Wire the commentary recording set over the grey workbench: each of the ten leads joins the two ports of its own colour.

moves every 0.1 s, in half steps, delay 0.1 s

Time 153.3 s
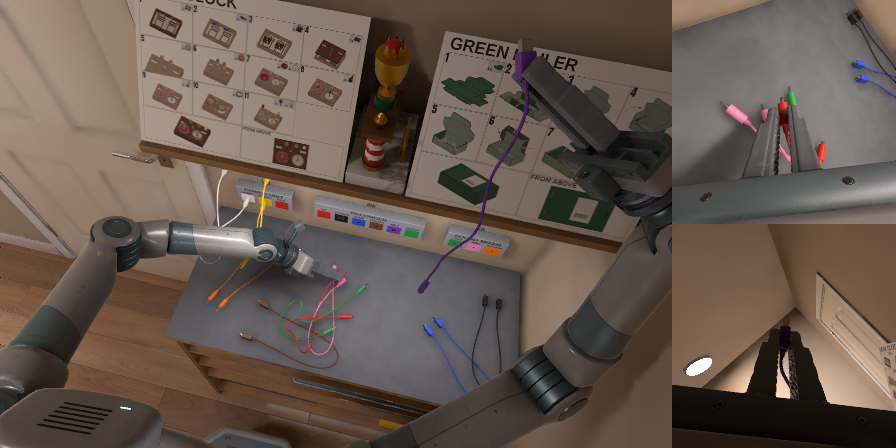C559 R557580347421452538491571570012e599691292 L521807394575566500550443435011e393731374

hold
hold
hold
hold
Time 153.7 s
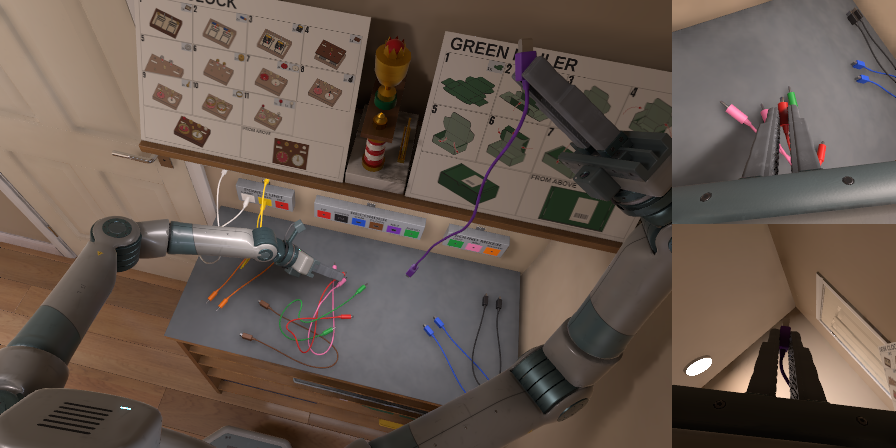C559 R557580347421452538491571570012e599691292 L521807394575566500550443435011e393731374

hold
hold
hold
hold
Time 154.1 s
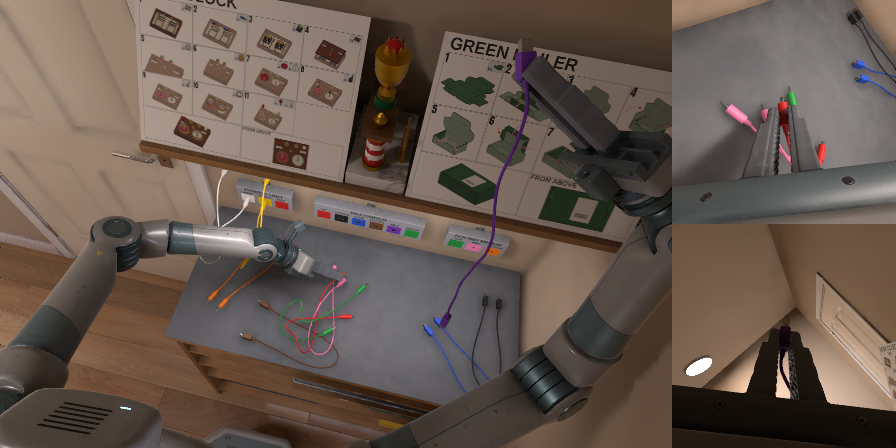C559 R557580347421452538491571570012e599691292 L521807394575566500550443435011e393731374

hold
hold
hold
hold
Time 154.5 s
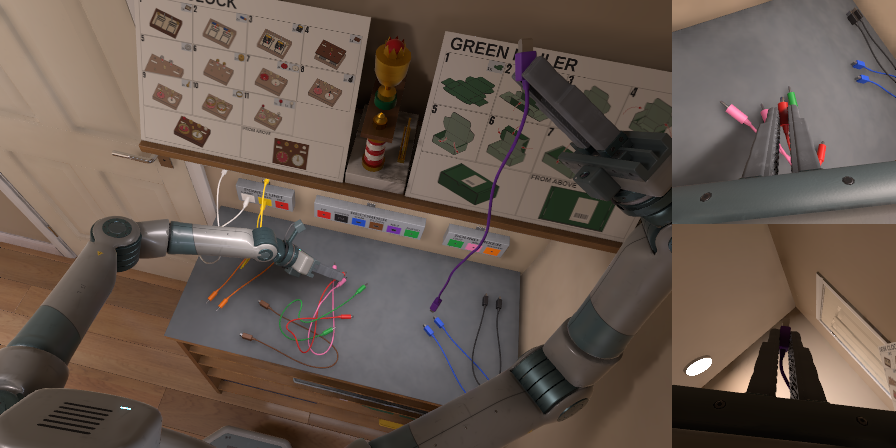C559 R557580347421452538491571570012e599691292 L521807394575566500550443435011e393731374

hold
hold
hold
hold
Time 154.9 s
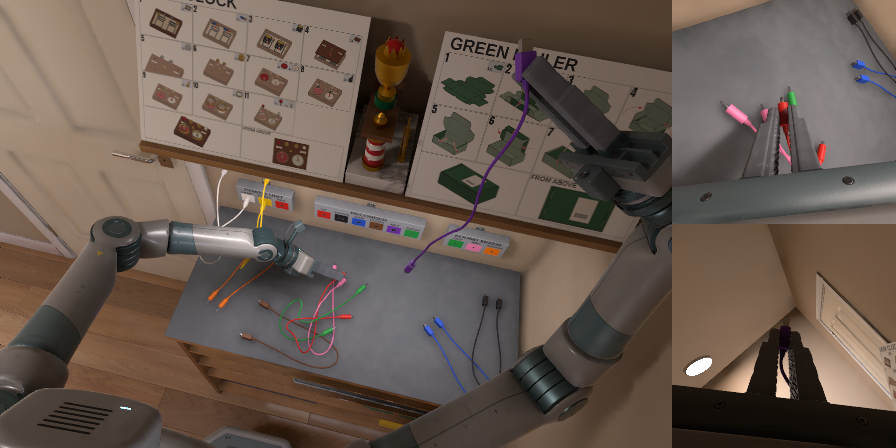C559 R557580347421452538491571570012e599691292 L521807394575566500550443435011e393731374

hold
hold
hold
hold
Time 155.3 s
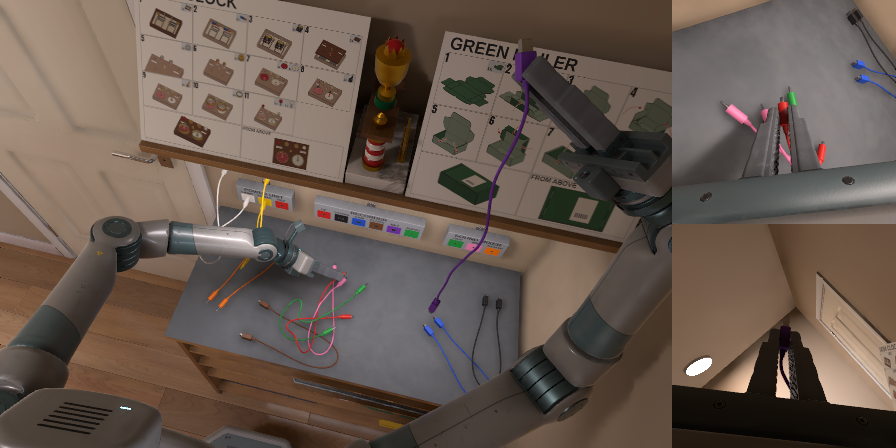C559 R557580347421452538491571570012e599691292 L521807394575566500550443435011e393731374

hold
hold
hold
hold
